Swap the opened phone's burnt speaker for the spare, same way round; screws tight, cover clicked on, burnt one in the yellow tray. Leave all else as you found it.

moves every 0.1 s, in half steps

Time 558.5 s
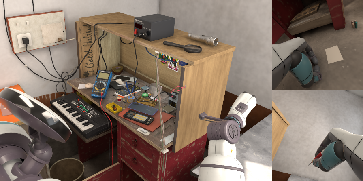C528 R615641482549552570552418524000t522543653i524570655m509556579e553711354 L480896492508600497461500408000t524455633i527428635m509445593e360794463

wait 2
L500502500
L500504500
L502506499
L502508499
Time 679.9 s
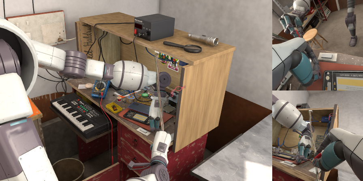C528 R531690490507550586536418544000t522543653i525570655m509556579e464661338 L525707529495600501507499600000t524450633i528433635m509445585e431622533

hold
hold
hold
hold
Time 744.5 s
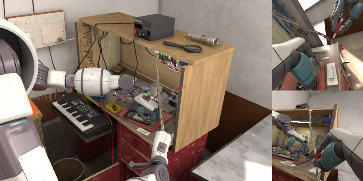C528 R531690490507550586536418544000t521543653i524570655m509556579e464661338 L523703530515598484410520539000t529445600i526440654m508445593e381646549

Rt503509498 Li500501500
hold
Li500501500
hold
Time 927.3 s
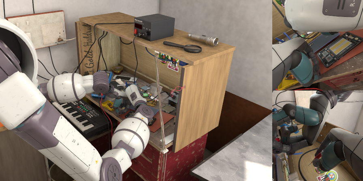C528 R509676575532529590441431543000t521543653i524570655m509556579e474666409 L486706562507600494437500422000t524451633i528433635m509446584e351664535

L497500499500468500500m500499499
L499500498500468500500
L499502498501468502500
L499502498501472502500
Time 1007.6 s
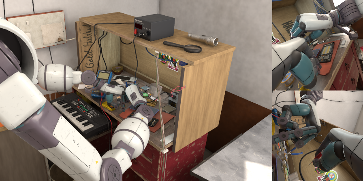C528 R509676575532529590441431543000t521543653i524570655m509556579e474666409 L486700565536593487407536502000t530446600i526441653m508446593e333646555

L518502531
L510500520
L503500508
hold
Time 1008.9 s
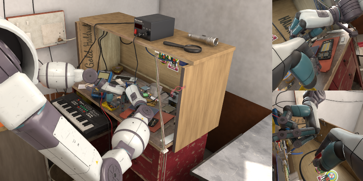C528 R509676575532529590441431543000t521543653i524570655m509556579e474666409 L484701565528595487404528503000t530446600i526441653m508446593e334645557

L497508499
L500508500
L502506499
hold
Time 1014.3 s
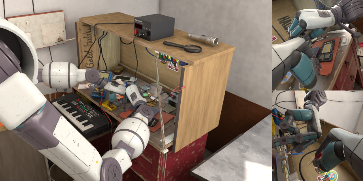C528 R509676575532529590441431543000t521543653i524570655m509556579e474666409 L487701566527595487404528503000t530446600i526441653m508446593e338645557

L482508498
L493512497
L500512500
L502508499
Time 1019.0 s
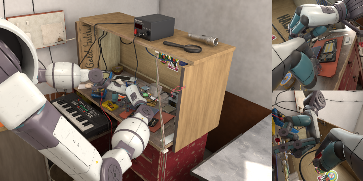C528 R509676575532529590441431543000t521543653i524570655m509556579e474666409 L491702568527595487404528503000t530446600i526441653m508446593e342645557

L498504501
hold
hold
L498502497500480500500
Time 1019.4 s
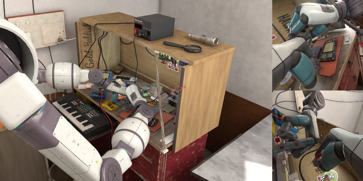C528 R509676575532529590441431543000t521543653i524570655m509556579e474666409 L491703568527595487404528503000t530446600i526441653m508446593e342645557

L498500494500464500500
L497500492500472500500
hold
L498498501
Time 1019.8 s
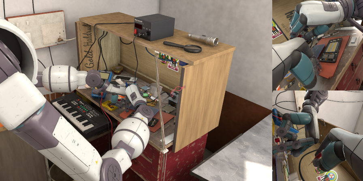C528 R509676575532528590441431542000t521543653i524570655m509556579e474666409 L491703568529595492405528487000t530446600i526441653m508446593e339649553

L500502500500498500500
hold
L499500498
hold
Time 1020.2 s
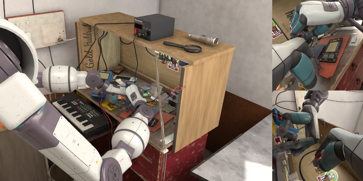C528 R509676575532529590441431543000t521543653i524570655m509556579e474666409 L491703568529595492405528486000t530446600i526441653m508446593e339649553

hold
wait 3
L497500499
hold
hold
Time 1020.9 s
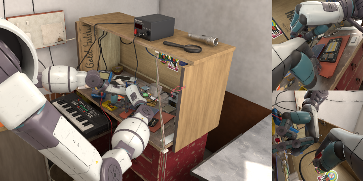C528 R509676575532529590441431543000t521543653i524570655m509556579e474666409 L490703567529595492405528486000t530446600i526441653m508446593e338649553

hold
hold
hold
hold
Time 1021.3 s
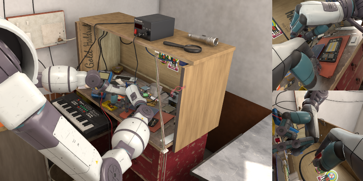C528 R509676575532529590441431543000t521543653i524570655m509556579e474666409 L490703567529595492405528486000t530446600i526441653m508446593e338649553

hold
hold
hold
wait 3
L498502501
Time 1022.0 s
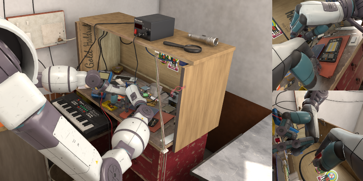C528 R509676575532529590441431543000t521543653i524570655m509556579e474666409 L490703567529595492405528486000t530446600i526441653m508446593e338649553

hold
L497500499
hold
Li500498501
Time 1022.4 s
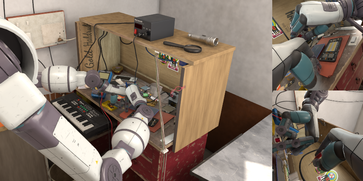C528 R509676575532529590441431543000t521543653i524570655m509556579e474666409 L490703567529595492405528486000t530446600i526441653m508446593e338649553

hold
Li500499500
hold
hold
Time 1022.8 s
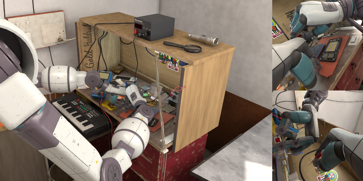C528 R509676575532529590441431543000t521543653i524570655m509556579e474666409 L490703567529595492405528486000t530446600i526441653m508446593e338649553

hold
hold
hold
hold
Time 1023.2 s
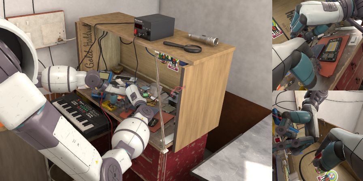C528 R509676575532529590441431543000t521543653i524570655m509556579e474666409 L490703567529595492405528486000t530446600i526441653m508446593e338649553

hold
hold
hold
hold
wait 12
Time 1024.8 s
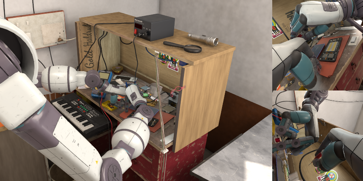C528 R509676575532529590441431543000t521543653i524570655m509556579e474666409 L490703567529595492405528486000t530446600i526441653m508446593e338649553

L500498500
hold
hold
hold
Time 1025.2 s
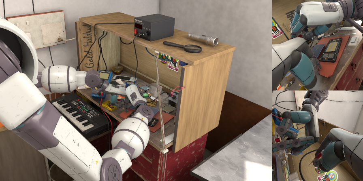C528 R509676575532529590441431543000t521543653i524570655m509556579e474666409 L490703567529595492405528486000t530446600i526441653m508446593e338649553

hold
hold
L503500501
L506500501
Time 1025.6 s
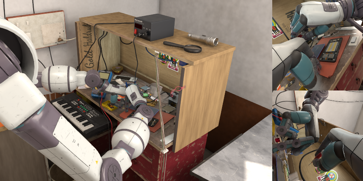C528 R509676575532529590441431543000t521543653i524570655m509556579e474666409 L490703568529595492405528486000t530447600i526441653m508446593e338649553

L507500500
L506502501
hold
L503502501
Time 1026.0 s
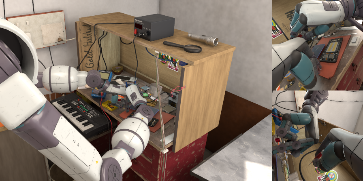C528 R509676575532529590441431543000t521543653i524570655m509556579e474666409 L491703568529595492405528486000t530447600i526441653m508446593e339649553

L500500500
L499500498
L497500499
hold
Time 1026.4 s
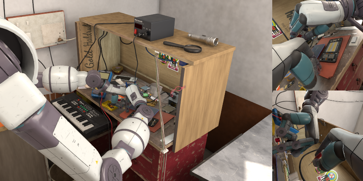C528 R509676575532529590441431543000t521543653i524570655m509556579e474666409 L491703568529595492405528486000t530447600i526441653m508446593e339649553

hold
hold
hold
hold
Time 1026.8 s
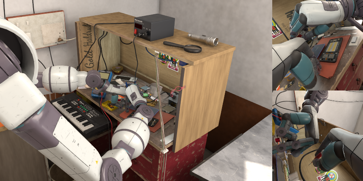C528 R509676575532529590441431543000t521543653i524570655m509556579e474666409 L491703568529595492405528486000t530447600i526441653m508446593e339649553

hold
hold
hold
hold
hold
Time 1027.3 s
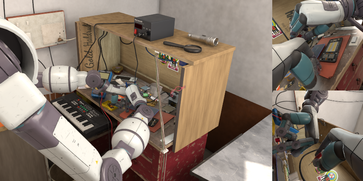C528 R509676575532529590441431543000t521543653i524570655m509556579e474666409 L491703568529595492405528486000t530447600i526441653m508446593e339649553

hold
hold
hold
hold
hold
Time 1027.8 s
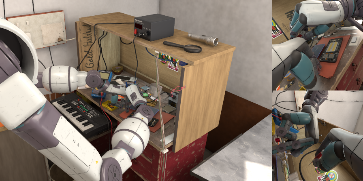C528 R509676575532529590441431543000t521543653i524570655m509556579e474666409 L491703568529595492405528486000t530447600i526441653m508446593e339649553

L497500499
hold
hold
hold
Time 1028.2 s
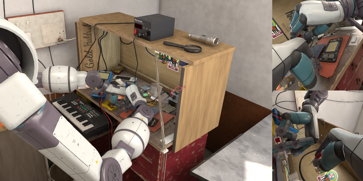C528 R509676575532529590441431543000t521543653i524570655m509556579e474666409 L491703568529595492405528486000t530447600i526441653m508446593e338649553

hold
hold
hold
hold
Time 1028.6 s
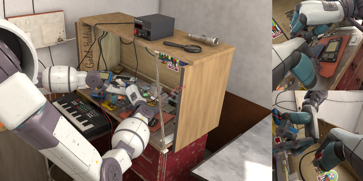C528 R509676575532529590441431543000t521543653i524570655m509556579e474666409 L491703568529595492405528486000t530447600i526441653m508446593e338649553

hold
hold
hold
L497500499
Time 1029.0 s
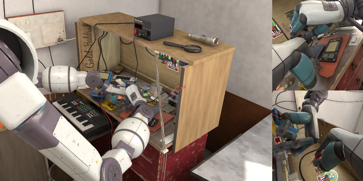C528 R509676575532529590441431543000t521543653i524570655m509556579e474666409 L491703568529595492405528486000t530447600i526441653m508446593e338649553

hold
Rt502508498
L500498500
hold
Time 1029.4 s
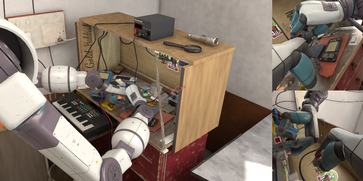C528 R509676575532529590441431543000t522543653i524570655m509556579e474666409 L490703568529595492405528486000t530447600i526441653m508446593e338649553

L497498499
L497500499
hold
hold
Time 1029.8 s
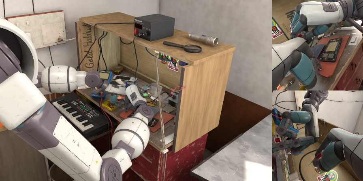C528 R509676575532529590441431543000t522543653i524570655m509556579e474666409 L490703567529595492405528486000t530447600i526441653m508446593e338649553

hold
hold
hold
hold
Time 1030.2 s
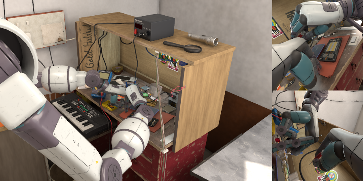C528 R509676575532529590441431543000t522543653i524570655m509556579e474666409 L490703567529595492405528486000t530447600i526441653m508446593e338649553

hold
hold
hold
L497500499
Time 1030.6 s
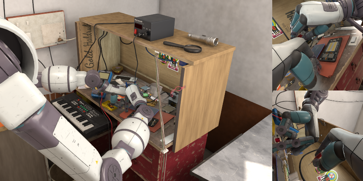C528 R509676575532529590441431543000t522543653i524570655m509556579e474666409 L490703567529595492405528486000t530447600i526441653m508446593e338649553

hold
hold
hold
L499500498
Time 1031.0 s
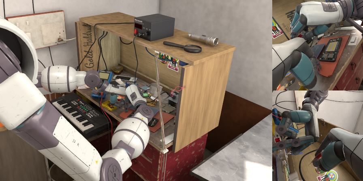C528 R509676575532529590441431543000t522543653i524570655m509556579e474666409 L490703567529595492405528486000t530447600i526441653m508446593e337649553

L497500499
hold
Li499498501
hold
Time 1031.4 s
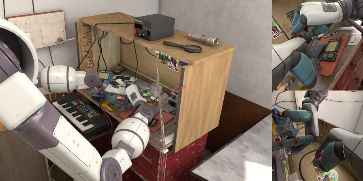C528 R509676575532529590441431543000t522543653i524570655m509556579e474666409 L489703567529595492405528486000t530446600i526441653m508446593e337649553

Li500499500
hold
hold
hold
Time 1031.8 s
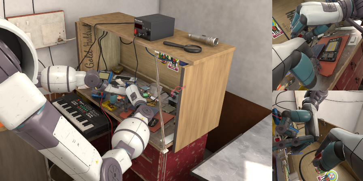C528 R509676575532529590441431543000t522543653i524570655m509556579e474666409 L489703567529595492405528486000t530446600i526441653m508446593e337649553

Li499498501
hold
Li500499500
hold
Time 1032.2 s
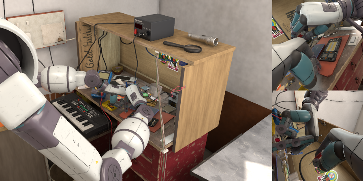C528 R509676575532529590441431543000t522543653i524570655m509556579e474666409 L489703567529595492405528486000t530446600i526440654m508446593e337649553

L500498500
hold
hold
Li499498501
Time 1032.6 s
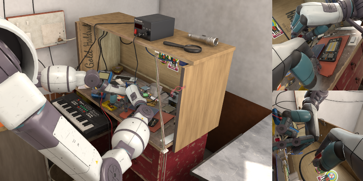C528 R509676575532529590441431543000t522543653i524570655m509556579e474666409 L489703567529595492405528486000t530447600i526441653m508446593e337649553

L499498498
L500496500i500499500
hold
L507498503
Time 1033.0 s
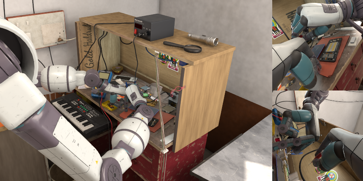C528 R509676575532529590441431543000t522543653i524570655m509556579e474666409 L489702567529595492405528486000t530446600i526441653m508446593e337649553

L510502501
L510504501i499498501
L504508499
L500506500i500499500
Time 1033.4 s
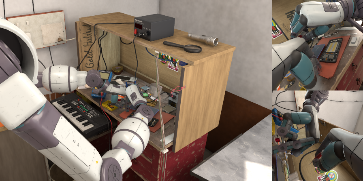C528 R509676575532529590441431543000t522543653i524570655m509556579e474666409 L491703568529595492405527486000t530446600i526440654m508446593e339649553

hold
L497500499
L497500499
hold
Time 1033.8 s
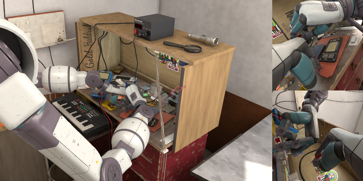C528 R509676575532529590441431543000t522543653i524570655m509556579e474666409 L490703567529595492405528486000t530447600i526441653m508446593e338649553

Li499498501
hold
Li500499500
hold
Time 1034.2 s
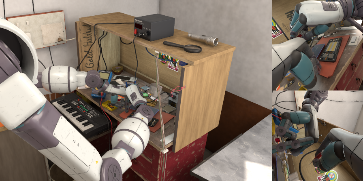C528 R509676575532529590441431543000t522543653i524570655m509556579e474666409 L490703567529595492405528486000t530446600i526440654m508446593e338649553

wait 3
L497500499i499498501
hold
Li500499500
hold
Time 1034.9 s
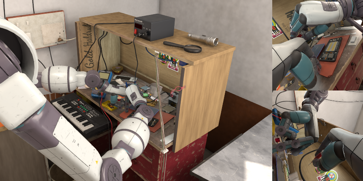C528 R509676575532529590441431543000t522543653i524570655m509556579e474666409 L490703567529595492405528486000t530446600i526440654m508446593e338649553

hold
hold
hold
Li499498501
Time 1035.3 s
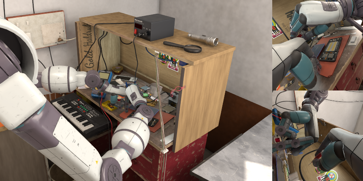C528 R509676575532529590441431543000t522543653i524570655m509556579e474666409 L490703567529595492405528486000t530447600i526441653m508446593e338649553

hold
Li500499500
hold
hold
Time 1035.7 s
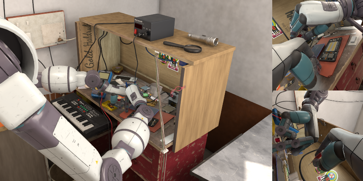C528 R509676575532529590441431543000t522543653i524570655m509556579e474666409 L490703567529595492405528486000t530446600i526441653m508446593e338649553

L497500499
hold
Li499498501
Rt501509497
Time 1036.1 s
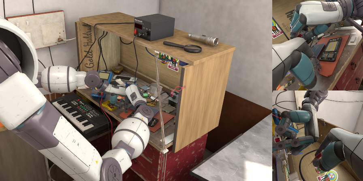C528 R509676575532529590441431543000t522543653i524570655m509556579e474666409 L490703567529595492405528486000t530447600i526441653m508446593e337649553

Li500499500
hold
hold
hold
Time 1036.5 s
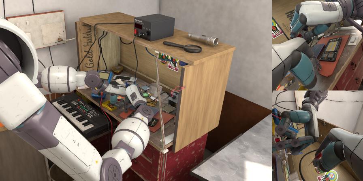C528 R509676575532529590441431543000t522543653i524570655m509556579e474666409 L490703567529595492405528486000t530447600i526441653m508446593e337649553

hold
hold
hold
hold
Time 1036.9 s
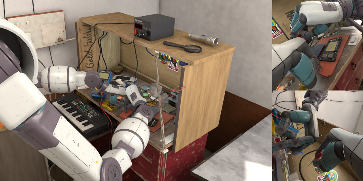C528 R509676575532529590441431543000t522543653i524570655m509556579e474666409 L490703567529595492405528486000t530447600i526441653m508446593e337649553

hold
hold
hold
hold
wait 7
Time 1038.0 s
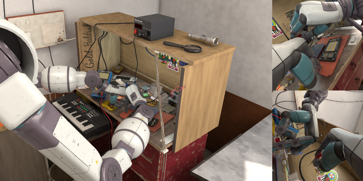C528 R509676575532529590441431543000t522543653i524570655m509556579e474666409 L490703567529595492405528486000t530447600i526441653m508446593e337649553

hold
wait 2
L497500499
hold
hold
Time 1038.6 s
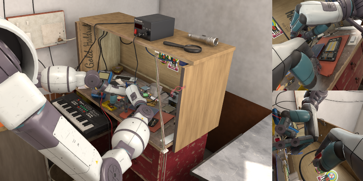C528 R509676575532529590441431543000t522543653i524570655m509556579e474666409 L489703567529595492405528486000t530447600i526441653m508446593e337649553

hold
hold
hold
hold
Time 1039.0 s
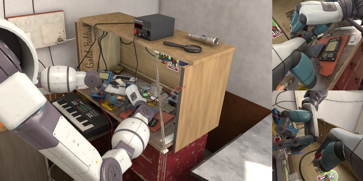C528 R509676575532529590441431543000t522543653i524570655m509556579e474666409 L489703567529595492405528486000t530447600i526441653m508446593e337649553

hold
L500500500501500497500
hold
hold
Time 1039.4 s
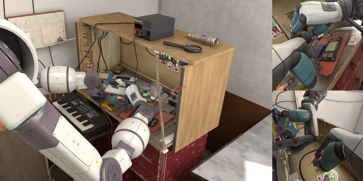C528 R509676575532529590441431543000t522543653i524570655m509556579e474666409 L489703567530595492405529486000t530447600i526441653m508446593e337649552

Li499498501
hold
Li500499500
hold
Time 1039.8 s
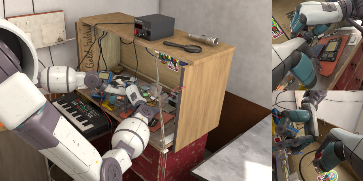C528 R509676575532529590441431543000t522543653i524570655m509556579e474666409 L489703567530595492405529486000t530446600i526441653m508446593e337649552

hold
hold
Li500498501
hold
